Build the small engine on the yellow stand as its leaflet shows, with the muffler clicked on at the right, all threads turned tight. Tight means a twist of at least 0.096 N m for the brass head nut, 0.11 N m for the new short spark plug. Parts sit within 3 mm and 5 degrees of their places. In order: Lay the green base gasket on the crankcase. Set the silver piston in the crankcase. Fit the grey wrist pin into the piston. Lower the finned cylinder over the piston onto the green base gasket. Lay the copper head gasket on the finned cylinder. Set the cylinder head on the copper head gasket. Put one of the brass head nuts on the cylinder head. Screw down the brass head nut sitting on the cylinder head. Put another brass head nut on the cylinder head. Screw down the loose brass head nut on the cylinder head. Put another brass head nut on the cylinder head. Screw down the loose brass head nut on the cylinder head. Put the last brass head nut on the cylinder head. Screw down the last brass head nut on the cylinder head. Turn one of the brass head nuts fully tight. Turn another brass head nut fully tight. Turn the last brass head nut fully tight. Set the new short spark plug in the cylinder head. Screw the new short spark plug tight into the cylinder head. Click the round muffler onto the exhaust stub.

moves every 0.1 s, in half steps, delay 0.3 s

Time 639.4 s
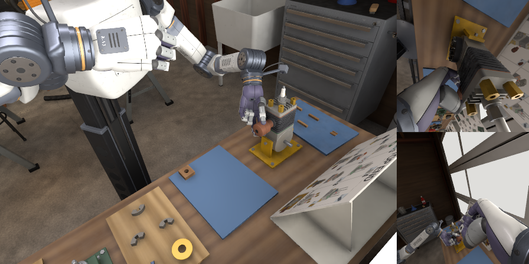C541 R484545363540546580591469472000t521545581i517548625m506544575r490540566l478539559e368558314 L534630396499512401508401488034t516478624i525429625m505429625r490457556l478458551e497631505

R574528504554518491500
R572546504552522497500
R570560502548526503500
R564572504542528509500e574524492
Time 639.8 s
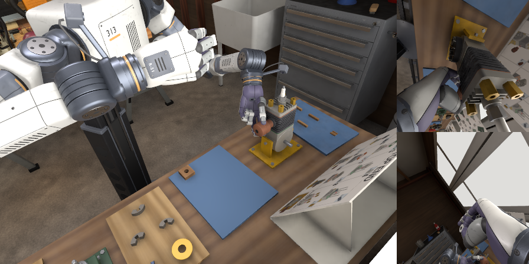C541 R502546366551500586584476451000t521545581i517548625m506544575r490540566l478539559e382567309 L534630396499512401508401488034t516478624i525429625m505429625r490457556l478458551e497631505

R554584505536528515500e570522496
R546592509530530519500e574518500
R536600513523530521500e572518502
R526602515517530522500e572516506
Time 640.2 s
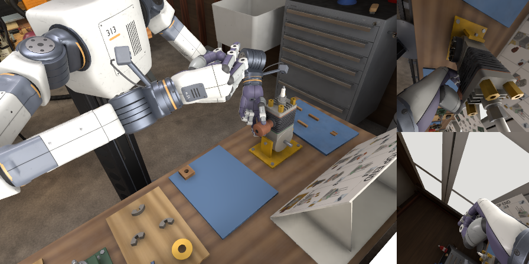C541 R516559366566478572573498432000t521545581i517548625m506544575r490540566l478539559e397572307 L534630396499512401508401488034t516478624i525429625m505429625r490457556l478458551e497631505

R516604514511528524500e566510506
R506600512505528526500e564508510
R498594510501526524500e558506510
R490586510497524524500e554506511
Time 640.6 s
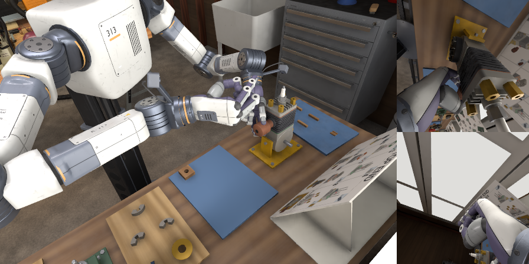C541 R522577368581480556559517421000t521545581i517548625m506544575r490540566l478539559e412576308 L534630396499512401508401488034t516478624i525429625m505429625r490457556l478458551e497631505

R486578508493520522500e548504511
R482568506491518520500e544502511 Lt505453477m501524490
R482556502492516516500e538500511
R482546502492514516500e534496509 Li495529489m499523491
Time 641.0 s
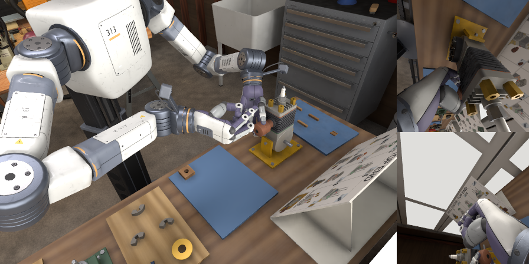C541 R521597370591495540540525412000t521545581i517548625m506544575r490540566l478539559e423577311 L534630396499512401508401488034t516478624i525429625m505429625r490457556l478458551e497631505

R484538500492512512500e528500509 L502500500500500498500m497522492
R486528500492510510500e522500507
R490520500494506508500e516500506 Li497529490m498523491
R494510500e508496502
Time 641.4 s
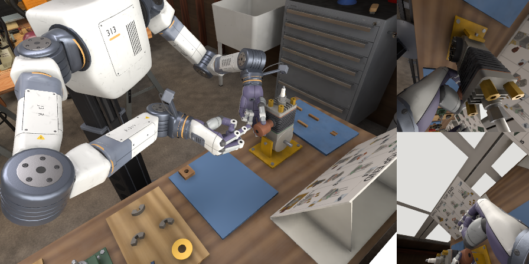C541 R517610370595509529527523406000t521545581i517548625m506544575r490540566l478539559e430577313 L535630396500512401507401488034t515478624i523429625m508428625r490457556l478458551e497631505

R496506500
R498502500500500500500
R500500500
hold
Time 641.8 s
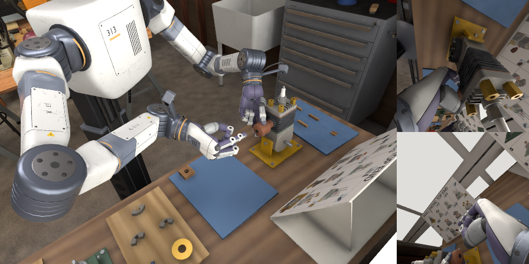C541 R516613369596513526523521405000t521545581i517548625m506544575r490540566l478539559e432577313 L535630396500512401507401488034t516478624i521428625m506428625r490457556l478458551e497631505

hold
hold
R498522514 Lt505453477i499528490m499523490
R497546530
R499568546 L500500500
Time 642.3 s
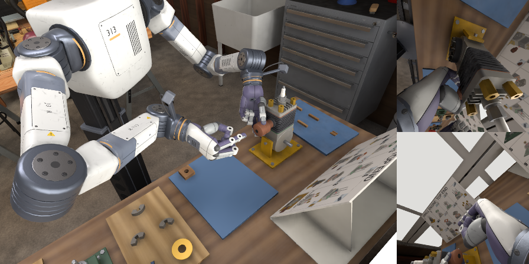C541 R515613369596513526523521405000t521545581i517548625m506544575r490540566l478539559e432577313 L535630396499512401507401488034t515478624i521429625m506429625r490457556l478458551e497631505

R505572554
R524562561
R542540559
R549520549
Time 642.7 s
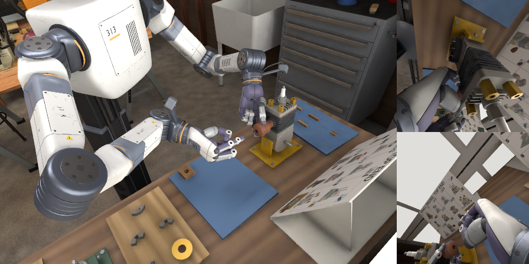C541 R516626379596513526523521405000t521545581i517548625m506544575r490540566l478539559e439587320 L535630396499512401507401488034t515478624i522429625m506429625r490457556l478458551e497631505

R543508535
R524500519
R508500506 Lt504453478
hold
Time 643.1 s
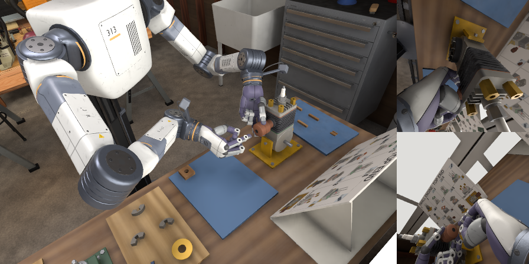C541 R525630388596513526523521405000t521545581i517548625m506544575r490540566l478539559e450593329 L535630396499512401507401488034t515478624i522429625m506429625r490457556l478458551e497631505

hold
hold
R508500506 Lt504456480i499526491m500522491
R516502512 Lt502463485i499522493m501518493
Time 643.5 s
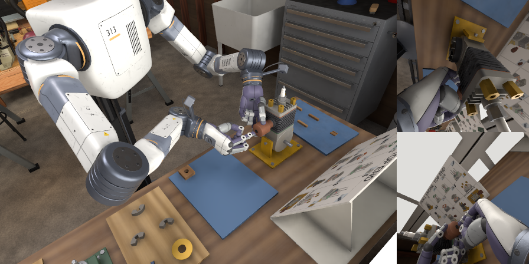C541 R525630389596513526523521405000t521545581i517548625m506544575r490540566l478539559e450594330 L535630396499512401507401488034t515478624i522429625m506428625r490457556l478458551e497631505

R520502513 Lt501470490i498518495m501514495
R516500510 Lt500476493i498515496m500511497
R514500510i500499500 L500498500t500480495i498513497m499510498
R514500512 L500498502t499482496i499512497m499509498
R514500512 Lt498484497i499511498m499508498
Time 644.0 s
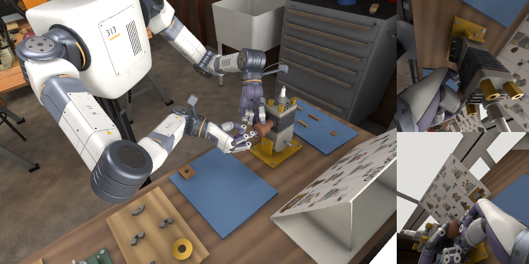C541 R528631390596513526523521405000t521545581i517548625m506544575r490540566l478539559e453594332 L535630396500512401507401488035t515478624i523429625m508428625r490457556l478458551e497631505

R514500512 Lt498485497i499510498
Lt498486497
Li499509498m500507498
Lt498487497
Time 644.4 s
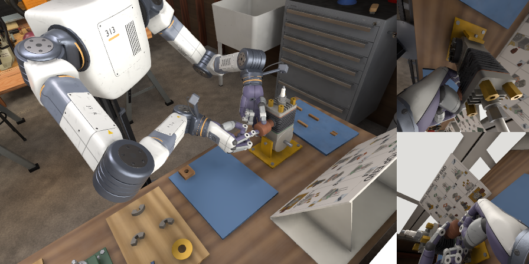C541 R528630391596513525522521405000t521545581i517548624m506544575r490540566l478539559e453594332 L535630396500512401507401488036t515479624i523428626m507428625r490457556l478458551e497630505

R518500516
R519500523 L502500502t498488497
R523500527 L504500504
R525502529i500499500
R523502531i500499500 Lt497488498
R521502531i500498499 Lm499506499
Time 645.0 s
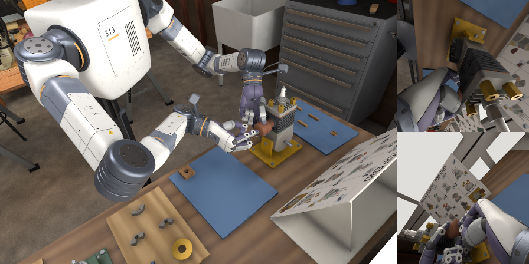C541 R528630391596513524521521405000t521545581i517550625m506544575r490540566l478539559e454595333 L535630396500513401507401487036t516479624i523428626m508428625r490457556l478458551e497630505

R525500525i501495499
R527498521
R530498519i501494498
R532500517i501492498
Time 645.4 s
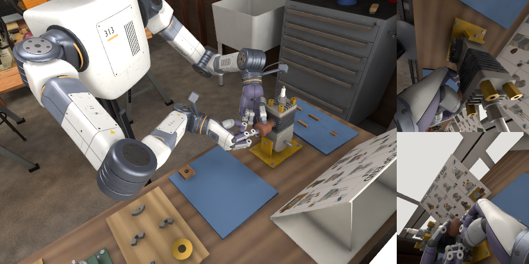C541 R528630392596512524521521404000t521545581i516553626m506544575r490540566l478539559e455595334 L535630396500513401507401487036t516479624i523428626m507428626r490457556l478458551e497630505

R532504517i501491497
R532508519i502490497
R527508525i501493498
R525506529i501493497
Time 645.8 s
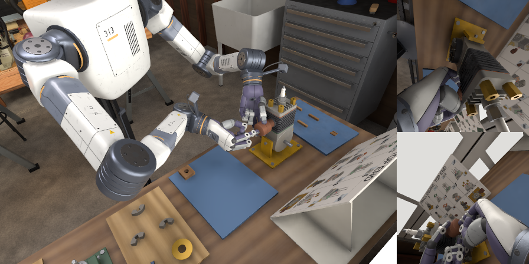C541 R528630391596513524521521404000t521545581i517551625m506544575r490540566l478539559e454595334 L535630396500513401507401487036t516479624i523428626m507428626r490457556l478458551e497630506

R525502529i501494498
R527502527i501492497
R527502527500494502500
Ri501491497
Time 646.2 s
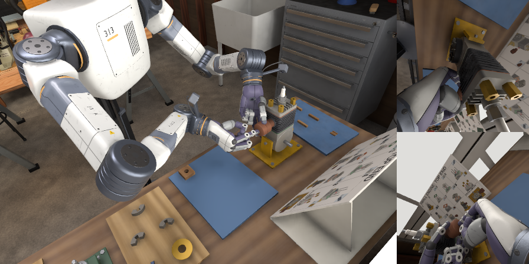C541 R528630391596512523521521404000t521545581i517550625m506544575r490540566l478539559e454595334 L535630396500513401507401487036t516479624i523428626m507428626r490457556l478458551e497630506

Ri502490496
R527502525
R525502525i502489496 Lt496485497i499510498m499509498r500500501
R522500519i501490496 L504500502t497474492i499516496m499514495l500501501
R514500512i501489496 Lt499465488i498520494m499518493
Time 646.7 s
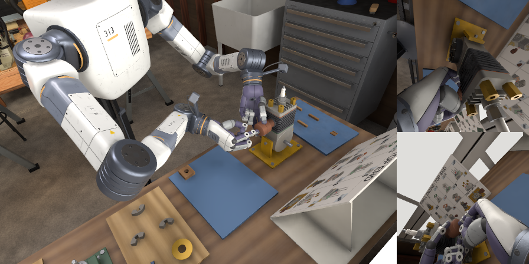C541 R528630391597512523520521404000t521545581i517550625m506544575r490540566l478539559e455595334 L535630396500513401507401487036t516479624i523428626m507428626r490457556l478458551e497630506

R506502504i502489496 L502500500
R496502498i502489496 Ll500499500
R486500492 L500498500r500500499
R480498485i501493497
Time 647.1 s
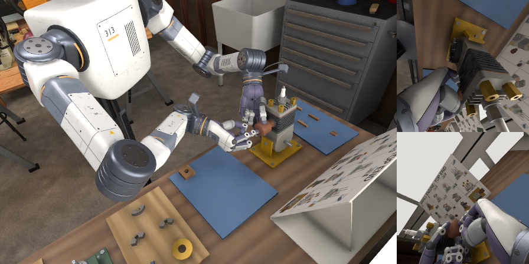C541 R528630391596513524521521405000t521545581i517549625m506544575r490540566l478539559e454595333 L535630396500512401507401488035t515478624i523429625m507428625r490457557l478459552e497631505

R484500486i499503501 L498500500
Ri499505502
L496500498
hold
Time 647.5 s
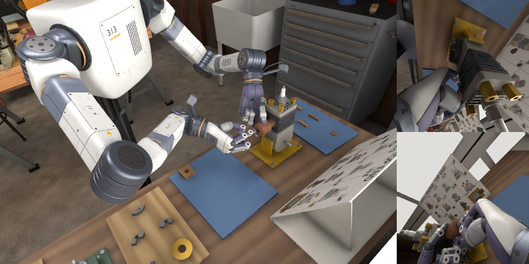C541 R525630389596513526523521405000t521544580i518543623m506544575r490540566l478539559e451594330 L535630396500512401507401488035t515478624i523429625m507428625r490457556l478458551e497631505

hold
Ri500501500
hold
hold
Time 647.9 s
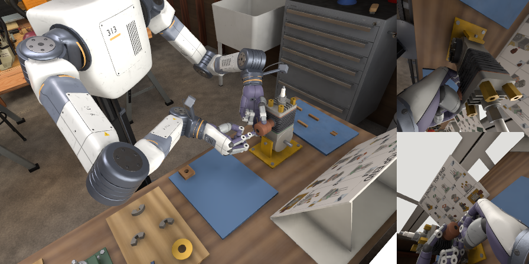C541 R525631389596513526523521405000t521544580i517547624m506544575r490540566l478539559e450594330 L535630396500512401507401488035t515478624i523429625m507428625r490457556l478458551e497631505

hold
Ri500502501
hold
R496500500
hold
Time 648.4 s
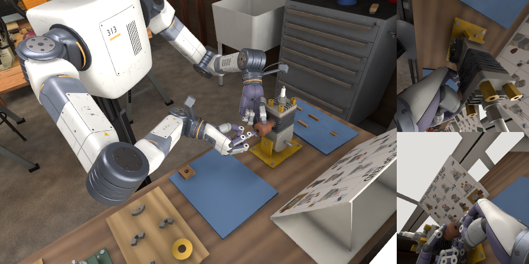C541 R525631389596513526523521405000t521544580i518546624m506544575r490540566l478539559e450594330 L535630396500512401507401488035t515478624i523429625m507428625r490457556l478458551e497631505

R498500498
hold
Lt500473492i500515497m499514496
Lt500491498i500505499m499505499
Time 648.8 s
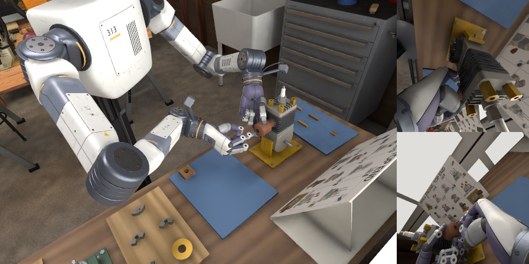C541 R525631389596513526523521405000t521544580i518548625m506544575r490540566l478539559e450594330 L535630396500512401507401488035t515478624i523429625m507428625r490457556l478458551e497631505

Lt500501500i500499500m500499500
L498500498t499503500i499497500m500497500
Lt499504500i499495500m500495500
L500500498t499512500i500488500m500488500r500500503l501502503
Lt499510500m499491500r500501504l500501503
Lt500506500i501495500m499495500r500502507l501502505
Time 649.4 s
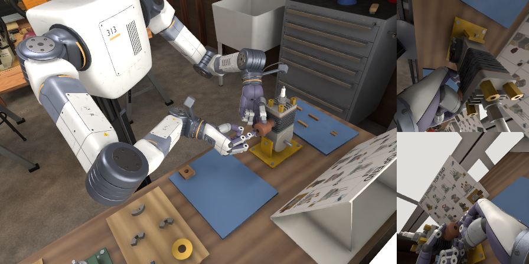C541 R525631388596513526523521405000t521544580i518548625m506544575r490540566l478539559e450594330 L534630396500512401507401488042t515482624i523425626m507425625r490457556l478458551e497631505

Lt500501500r500501504l500500503
Lt500499500r500499503l500500503
Li500501500r500500502l500500502
hold
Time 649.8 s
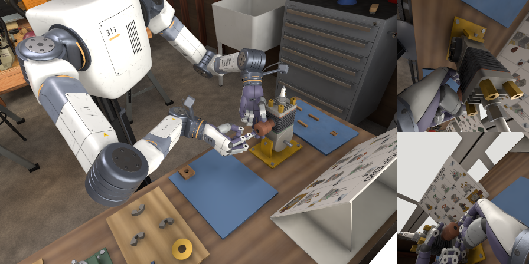C541 R525631388596513526523521405000t521544580i518548625m506544575r490540566l478539559e450594330 L535630396499512401507401488060t515491624i523416626m506416625r490459562l478460556e497631505

Lr500501502
Ll501500501
hold
R496498498 L498500502l500501501
R478496485 L488500508r500500501l500501501
R459492469 L478498517
R445480451e451470455 L465496533
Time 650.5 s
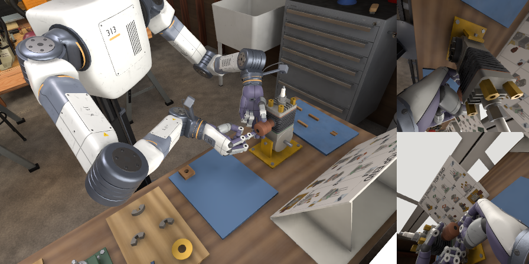C541 R525630388596513526523521405000t521544580i518548625m506544575r490540566l478539559e450594329 L534630396499512401507401488058t515490624i523417626m506416625r490459565l479460559e497631505

R444464440 L461492545
R460446437 L459480553
R478438441 L460466557
R491442454 L464446557
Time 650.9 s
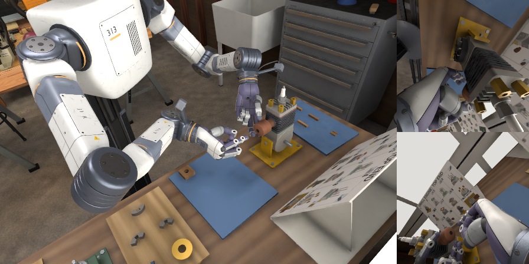C541 R515626379596513526523521405000t521544580i518548625m506544575r490540566l478539559e441588321 L528629402500512401507401488058t515490624i523417626m506416625r490459566l479461560e493632511

R495456466 L469432555
R496476482 L477436545
L483452532
L492474516
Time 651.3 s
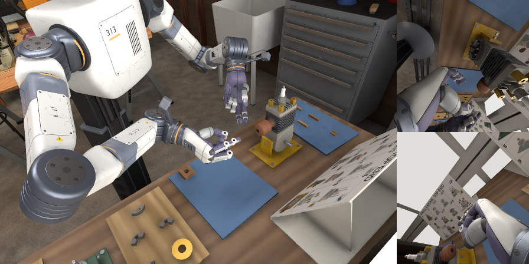C541 R512615369596513526523521405000t521544580i518548625m506544575r490540566l478539559e430578313 L521619414500512401507401488058t515490624i523417626m506416625r490459566l479461560e492630521

L498490506
hold
hold
hold
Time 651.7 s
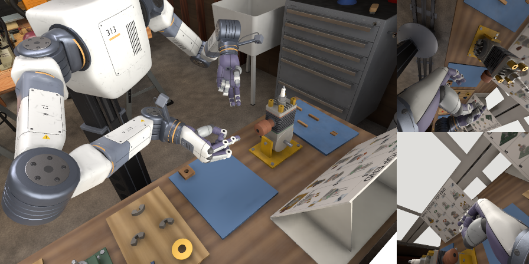C541 R512614369596513526523521405000t521544580i518548625m506544575r490540566l478539559e429578313 L518613418500512401507401488058t515490624i523417626m506416625r490459566l479461560e493628524

hold
hold
R502502500
hold
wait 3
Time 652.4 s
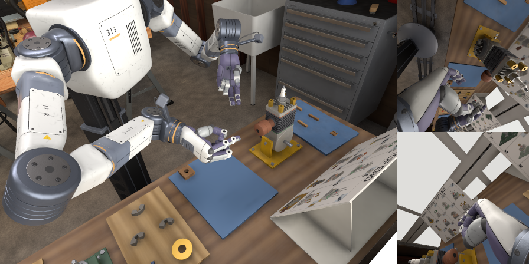C541 R512614369596513526523521405000t521544580i518548625m506544575r490540566l478539559e429578313 L518613418499512401507401488058t515490624i523417626m506416625r490459566l479461560e493628524

hold
hold
hold
hold
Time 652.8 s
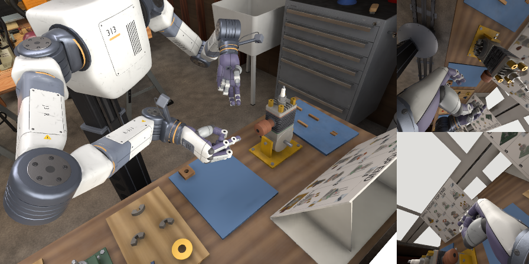C541 R512614369596513526523521405000t521544580i518548625m506544575r490540566l478539559e429578313 L518613418499512401507401488058t515490624i523417626m506416625r490459566l479461560e493628524

hold
hold
hold
hold
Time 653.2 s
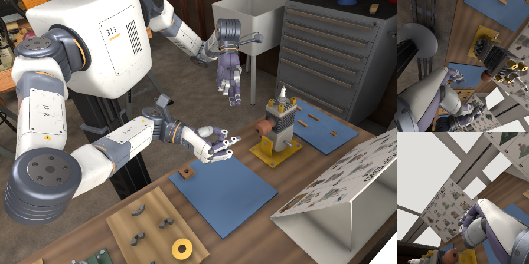C541 R512614369596513526523521405000t521544580i518548625m506544575r490540566l478539559e429578313 L518613418499512401507401488058t515490624i523417626m506416625r490459566l479461560e493628524

done
